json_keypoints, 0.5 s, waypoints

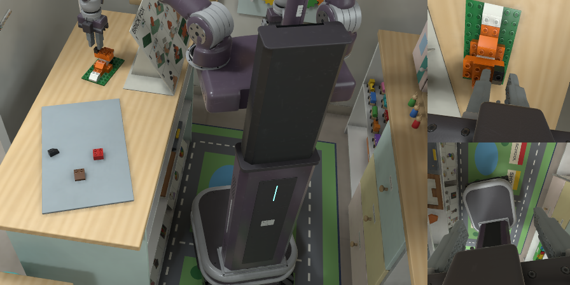R 329 -119 958, 0 0 -100, 0 -100 0, 94. L 463 525 889, 0 0 -100, 53 85 0, 24. Base. Camera -1070 444 2065, 64 -17 -75, -18 -98 6
{"right": {"points": [329.7, -118.7, 1078.3, 329.4, -62.0, 958.1, 329.4, -176.0, 958.4]}, "left": {"points": [462.0, 524.9, 1008.6, 474.2, 543.9, 888.7, 450.9, 506.2, 888.5]}, "base": [0.0, 0.0, 0.000]}

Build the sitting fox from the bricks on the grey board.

{"right": {"points": [329.2, -119.1, 1078.3, 328.9, -62.4, 958.1, 328.9, -176.4, 958.4]}, "left": {"points": [368.8, 560.5, 1023.1, 385.6, 582.3, 903.1, 351.2, 539.0, 903.1]}}
